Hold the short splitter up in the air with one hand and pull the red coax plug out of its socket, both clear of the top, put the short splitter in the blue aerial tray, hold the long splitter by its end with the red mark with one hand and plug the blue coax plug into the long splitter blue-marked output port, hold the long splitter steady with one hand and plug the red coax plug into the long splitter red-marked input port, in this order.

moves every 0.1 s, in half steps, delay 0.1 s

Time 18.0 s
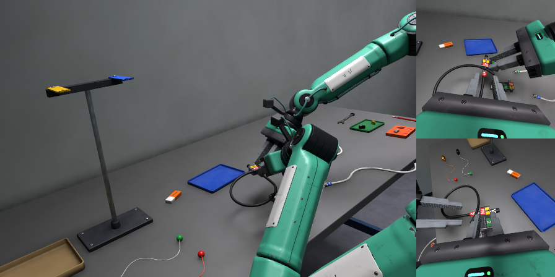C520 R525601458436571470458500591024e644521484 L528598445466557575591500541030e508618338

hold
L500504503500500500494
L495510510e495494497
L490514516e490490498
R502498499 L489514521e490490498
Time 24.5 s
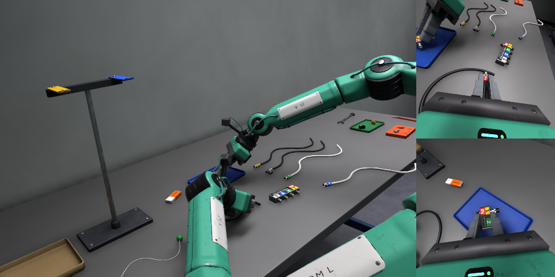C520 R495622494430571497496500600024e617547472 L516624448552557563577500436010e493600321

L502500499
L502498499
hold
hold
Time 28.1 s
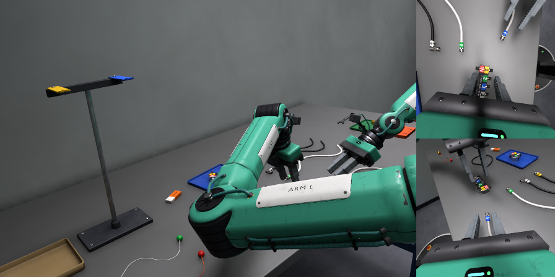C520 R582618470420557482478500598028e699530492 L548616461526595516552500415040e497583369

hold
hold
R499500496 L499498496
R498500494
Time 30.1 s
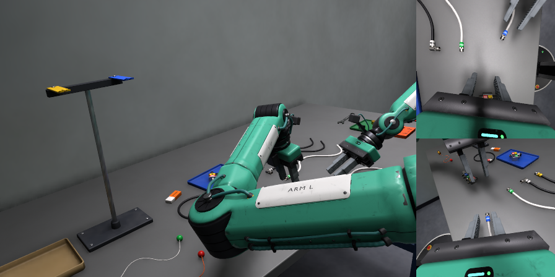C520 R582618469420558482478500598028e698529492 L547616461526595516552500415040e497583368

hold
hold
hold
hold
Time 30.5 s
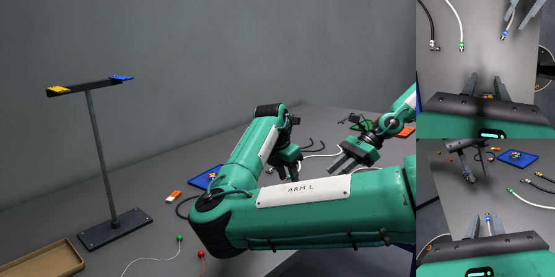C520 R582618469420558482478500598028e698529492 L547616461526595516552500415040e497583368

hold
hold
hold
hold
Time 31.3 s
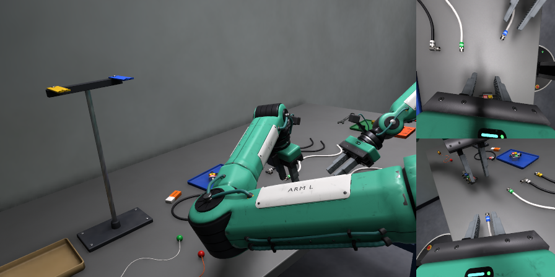C520 R582618469420558482478500598028e698529492 L547616461526595516552500415040e497583368

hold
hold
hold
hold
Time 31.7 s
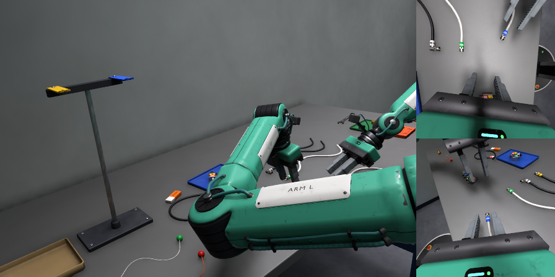C520 R582618469420558482478500598028e698529492 L547616461526595516552500415040e497583368

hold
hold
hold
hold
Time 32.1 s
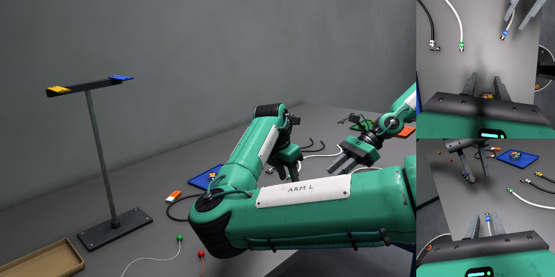C520 R582618469420558482478500598028e698529492 L547616461526595516552500415040e497583368

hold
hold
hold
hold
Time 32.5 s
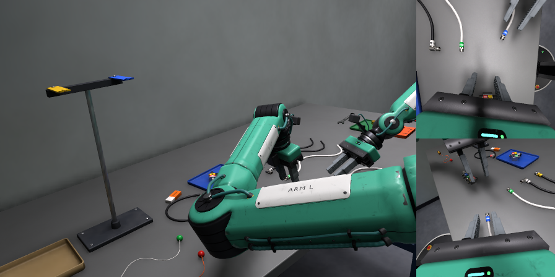C520 R582618469420558482478500598028e698529492 L547616461526595516552500415040e497583368

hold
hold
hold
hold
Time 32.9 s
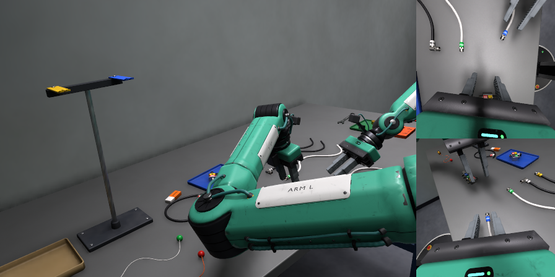C520 R582618469420558482478500598028e698529492 L547616461526595516552500415040e497583368

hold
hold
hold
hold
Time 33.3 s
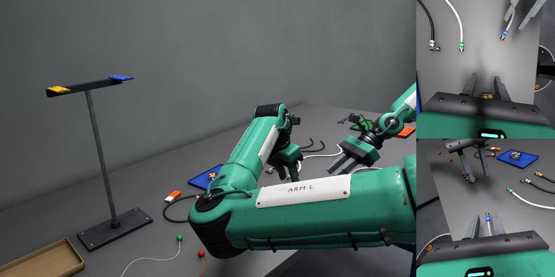C520 R582618469420558482478500598028e698529492 L547616461526595516552500415040e497583368

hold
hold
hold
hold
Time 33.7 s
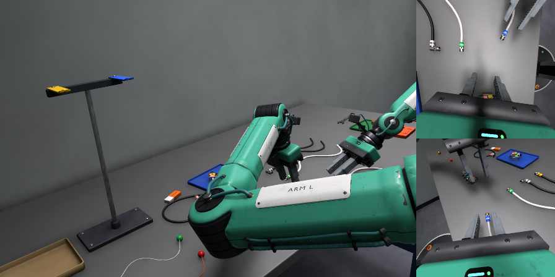C520 R582618469420558482478500598028e698529492 L547616461526595516552500415040e497583368

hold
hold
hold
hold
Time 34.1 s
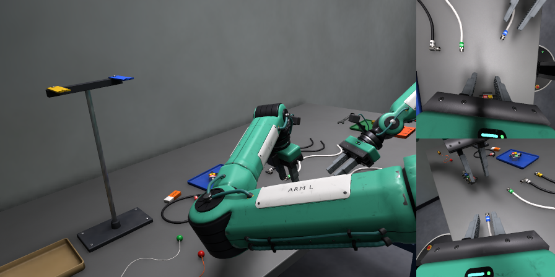C520 R582618469420558482478500598028e698529492 L547616461526595516552500415040e497583368

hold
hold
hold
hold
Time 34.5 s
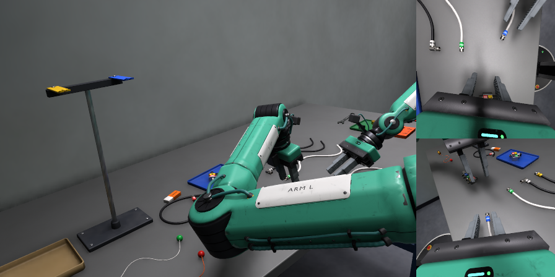C520 R582618469420558482478500598028e698529492 L547616461526595516552500415040e497583368

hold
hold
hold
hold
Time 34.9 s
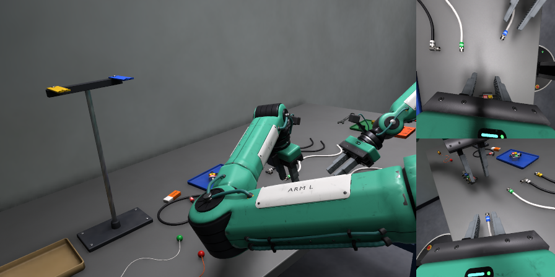C520 R582618469420558482478500598028e698529492 L547616461526595516552500415040e497583368

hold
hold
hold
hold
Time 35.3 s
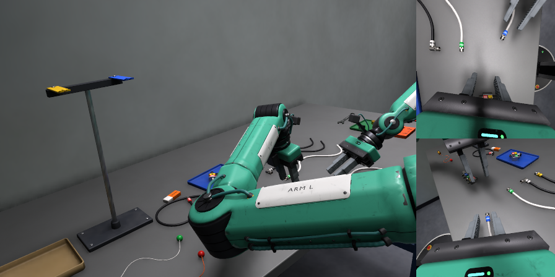C520 R582618469420558482478500598028e698529492 L547616461526595516552500415040e497583368

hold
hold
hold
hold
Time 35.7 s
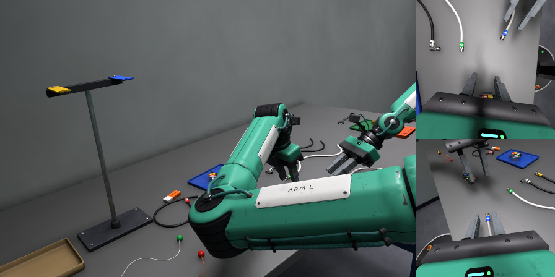C520 R582618469420558482478500598028e698529492 L547616461526595516552500415040e497583368

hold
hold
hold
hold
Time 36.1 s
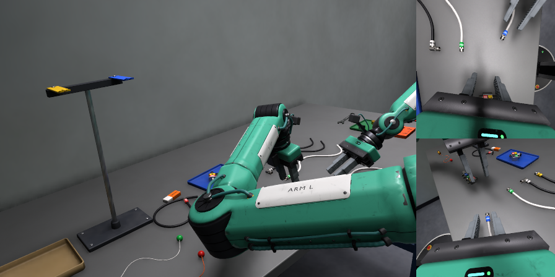C520 R582618469420558482478500598028e698529492 L547616461526595516552500415040e497583368

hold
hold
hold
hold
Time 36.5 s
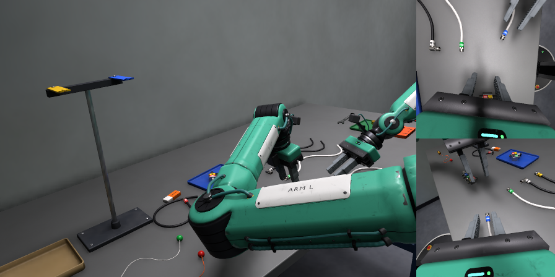C520 R582618469420558482478500598028e698529492 L547616461526595516552500415040e497583368

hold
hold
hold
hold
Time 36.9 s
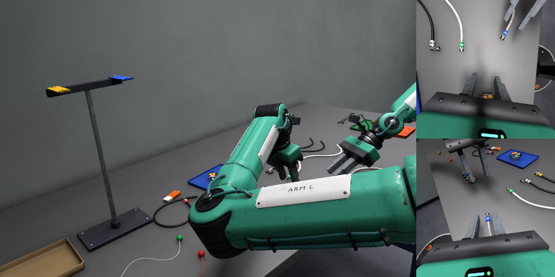C520 R582618469420558482478500598028e698529492 L547616461526595516552500415040e497583368

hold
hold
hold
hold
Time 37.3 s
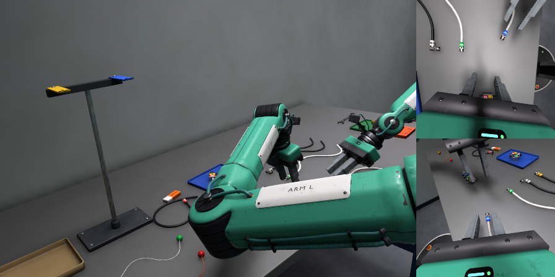C520 R582618469420558482478500598028e698529492 L547616461526595516552500415040e497583368

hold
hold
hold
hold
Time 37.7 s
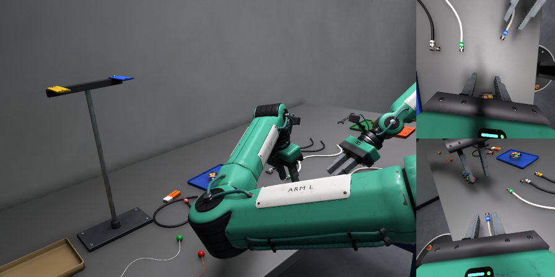C520 R582618469420558482478500598028e698529492 L547616461526595516552500415040e497583368

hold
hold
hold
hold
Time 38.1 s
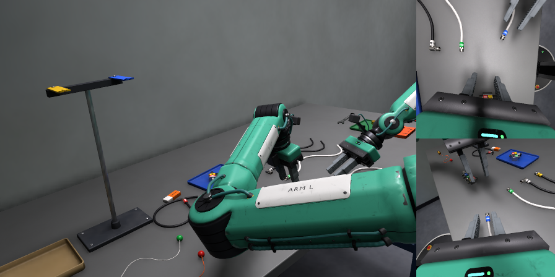C520 R582618469420558482478500598028e698529492 L547616461526595516552500415040e497583368

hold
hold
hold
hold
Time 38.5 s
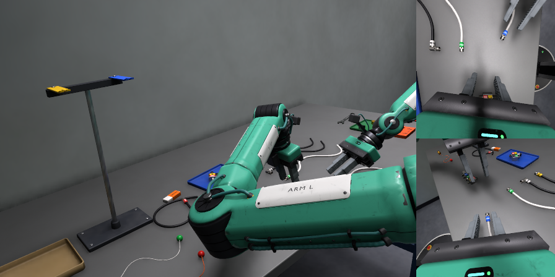C520 R582618469420558482478500598028e698529492 L547616461526595516552500415040e497583368

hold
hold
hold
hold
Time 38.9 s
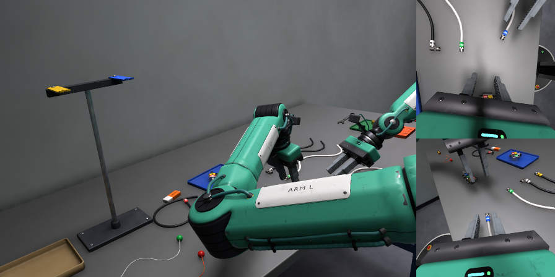C520 R582618469420558482478500598028e698529492 L547616461526595516552500415040e497583368

L492492491500498500500
L484486482500496500500
L472484468500492500500
L462486456500488500500
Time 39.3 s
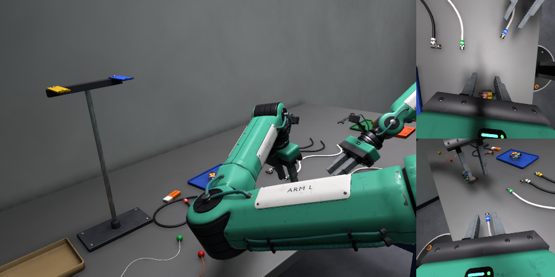C520 R582618469420557482478500598028e698529492 L545614459526595517554500416040e494582365

L459496451500486500500
L461508452500486500500
L470514463499488498500
L480510477
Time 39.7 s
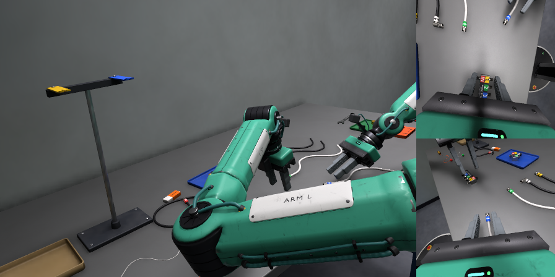C520 R582618469420558482478500598028e699529492 L537615449524595519562500422040e490582353

L491506489500498500500
hold
hold
hold
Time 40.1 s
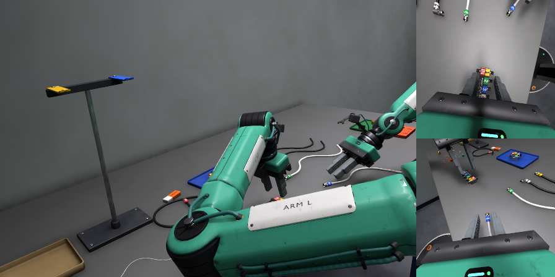C520 R582618469420558482478500598028e699529492 L535616447524595520564500423040e489583351

R496506498 L503508500
R490516498 L503518500
R489528499 L501528502
R490532498 L501532502
R493526498 L503528500
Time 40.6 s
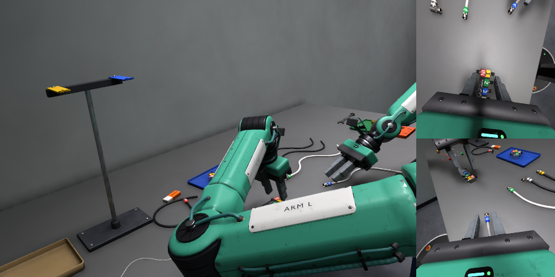C520 R580622469420558482478500597028e696532493 L535620448524595520564500423040e490584351

R499516498 L502516499
L500506497
hold
hold
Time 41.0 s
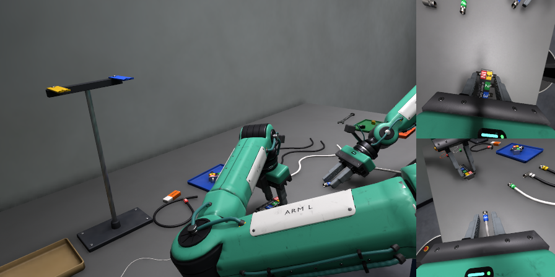C520 R579626469420557482478500598028e694536494 L535624448524595520564500423040e491586350

R503500497500500500472 L500498500500500500460
hold
R502500499
L502498499
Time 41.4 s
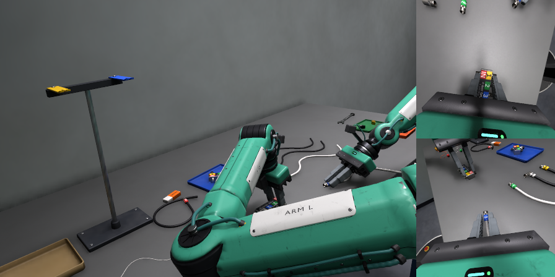C520 R579626469420557482478500598011e695536494 L535624448524595520564500423027e491586351

hold
hold
R500496497 L503488500
R499492498 L504476502
R499482498 L505468506500494500500
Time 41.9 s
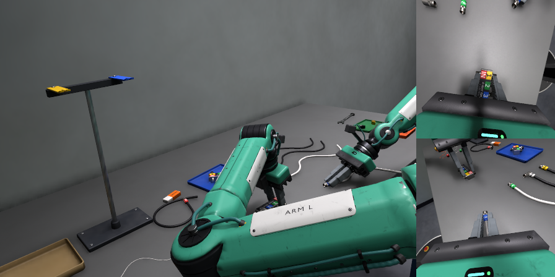C520 R579626469420557482478500598011e695536494 L535624448524595520564500423027e491586351

R500474497 L507466508500486500500
R500472497 L509474511500478500500
R497470497500498500500 L511484512500472500500
R493476495500494500500 L510492515500466500500
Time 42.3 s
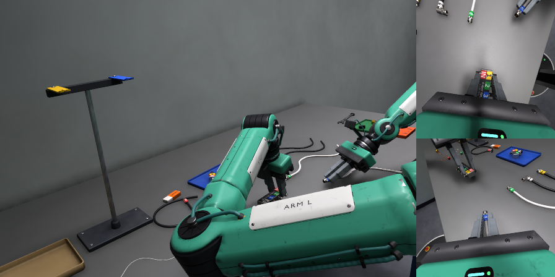C520 R579621470420557482478500598011e695532493 L536618450522595522571500430027e491584353

R490482498500492500500 L509496516501464502500
R489490496500490500500 L510498515501462502500
R487496498501488502500 L510498515500462500500
R487498498501486502500 L510498515500464500500
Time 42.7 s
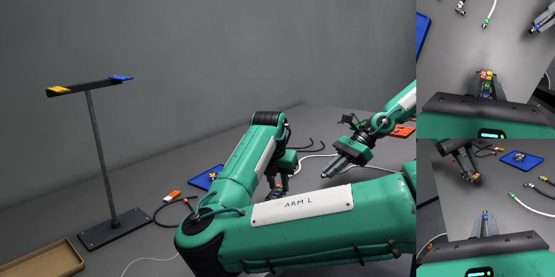C520 R577618469421558477472500596011e698535494 L538617454515595527587500451027e492585356

R489498499500486500500 L509498513500464500500
R489498499500486500500 L509498513500462500500
R487498498498486501500 L509498513500462500500
R486498496498486501500 L509498513500464500500
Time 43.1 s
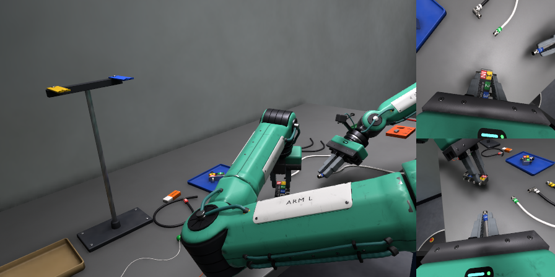C520 R574618470424558469462500593011e700546494 L540617457507595530597500477027e494586361

R486498496501486502500 L509498513500464500500
R486498496501486502500 L508498512501462502500
R487498498500486500500 L508498512501462502500
R487498498500486500500 L509498513500462500500
